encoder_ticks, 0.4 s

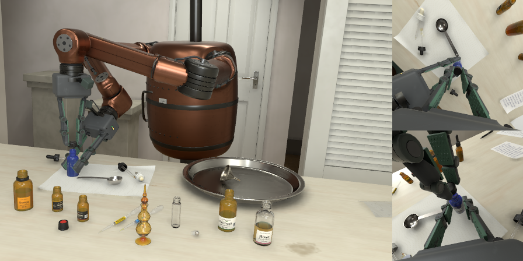R joints 102 5 -91 68 -132 51 -100, 650 299 36, 70 37 -62, 47 -88 0, 31. L joints 74 59 -50 93 88 -103 133, 653 302 117, 0 0 -100, 100 -8 0, 23. Torso joints 380. Camera 1019 1365 415, -59 -77 -23, -80 59 6
3213,2107,1012,2823,541,2629,911,31,2886,2724,1474,3107,3047,874,3563,23,380

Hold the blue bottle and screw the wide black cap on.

3213,2107,1012,2823,540,2630,911,0,2886,2723,1475,3110,3049,873,3570,0,380
